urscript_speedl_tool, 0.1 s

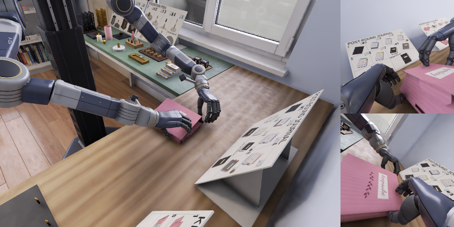R 54 532 533, 36 92 14, 87 -39 30, 57, tips 15 11 124, 21 82 126, 4 83 126, -12 83 121, -28 85 109. L 175 547 624, -10 80 -59, -45 50 74, 32, tips 13 -23 124, 21 -70 125, 4 -70 125, -12 -71 122, -28 -73 109. Base. Camera 1324, 3 64 77, 100 -5 0

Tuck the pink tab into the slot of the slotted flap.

speedl(in_tool([0.000, 0.000, 0.000, 0.00, 0.00, 0.00]), a=5) # right
rq_move(102) # right
set_thumb([0.000, 0.000, 0.000]) # right
set_index([0.000, 0.000, 0.000]) # right
set_middle([0.000, 0.000, 0.000]) # right
set_ring([0.000, 0.000, 0.000]) # right
set_little([0.000, 0.000, 0.000]) # right
speedl(in_tool([0.014, -0.008, -0.006, 0.00, 0.00, 0.00]), a=5) # left
rq_move(171) # left
set_thumb([-0.005, -0.005, 0.009]) # left
set_index([0.000, 0.000, 0.000]) # left
set_middle([0.000, 0.000, 0.000]) # left
set_ring([0.000, 0.000, 0.000]) # left
set_little([0.000, 0.000, 0.000]) # left
set_base([0.000, 0.000, 0.00])
